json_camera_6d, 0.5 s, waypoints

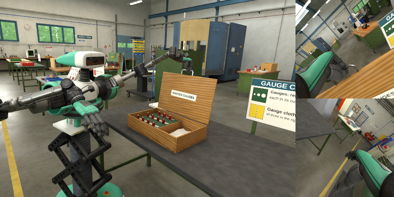R -223 134 779, 12 98 15, 82 -1 -57, 96, tips 15 -12 123, 21 106 124, 4 106 125, -13 107 121, -28 104 102. L 311 -200 1374, 30 83 47, -72 52 -45, 0, tips 15 -43 123, 18 -51 124, 4 -47 123, -12 -49 121, -28 -56 109. Base. Camera 573, 3 -97 -25
{"right": {"position": [-0.223, 0.134, 0.779], "rotation": [0.557, -0.191, 0.808, 0.822, -0.011, -0.569], "gripper": 0.096, "thumb": [0.015, -0.012, 0.123], "index": [0.021, 0.106, 0.124], "middle": [0.004, 0.106, 0.125], "ring": [-0.013, 0.107, 0.121], "little": [-0.028, 0.104, 0.102]}, "left": {"position": [0.311, -0.200, 1.374], "rotation": [0.623, 0.209, -0.754, -0.724, 0.520, -0.454], "gripper": 0.000, "thumb": [0.015, -0.043, 0.123], "index": [0.018, -0.051, 0.124], "middle": [0.004, -0.047, 0.123], "ring": [-0.012, -0.049, 0.121], "little": [-0.028, -0.056, 0.109]}, "base": [0.000, 0.000, 0.000]}

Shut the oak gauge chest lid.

{"right": {"position": [-0.223, 0.134, 0.779], "rotation": [0.557, -0.191, 0.808, 0.822, -0.012, -0.569], "gripper": 0.096, "thumb": [0.015, -0.013, 0.123], "index": [0.021, 0.106, 0.125], "middle": [0.004, 0.105, 0.125], "ring": [-0.012, 0.107, 0.121], "little": [-0.028, 0.104, 0.102]}, "left": {"position": [0.270, -0.199, 1.341], "rotation": [0.625, 0.208, -0.752, -0.712, 0.547, -0.441], "gripper": 0.000, "thumb": [0.019, -0.070, 0.109], "index": [0.020, -0.039, 0.119], "middle": [0.005, -0.042, 0.121], "ring": [-0.012, -0.046, 0.120], "little": [-0.027, -0.054, 0.108]}, "base": [0.000, 0.000, 0.000]}
